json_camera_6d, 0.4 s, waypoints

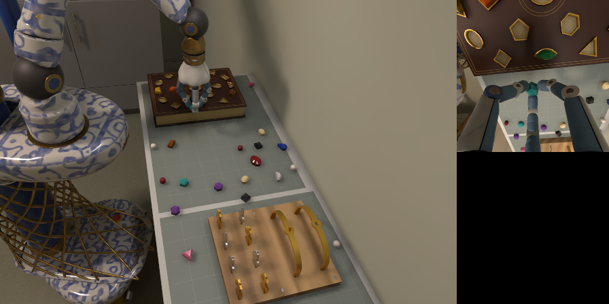R -102 -142 990, -7 70 71, 93 30 -21, 19, tips 0 -16 146, 15 9 146, -16 9 146. Base. Camera 711, 7 -69 -72
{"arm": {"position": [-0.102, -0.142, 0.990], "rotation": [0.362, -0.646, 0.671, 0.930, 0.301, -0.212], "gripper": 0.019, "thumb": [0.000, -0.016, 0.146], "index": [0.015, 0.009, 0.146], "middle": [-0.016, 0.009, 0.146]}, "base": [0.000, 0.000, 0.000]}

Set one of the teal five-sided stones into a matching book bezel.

{"arm": {"position": [-0.132, -0.196, 1.049], "rotation": [0.499, -0.596, 0.629, 0.864, 0.401, -0.305], "gripper": 0.004, "thumb": [0.000, -0.012, 0.144], "index": [0.009, 0.005, 0.143], "middle": [-0.009, 0.005, 0.143]}, "base": [0.000, 0.000, 0.000]}
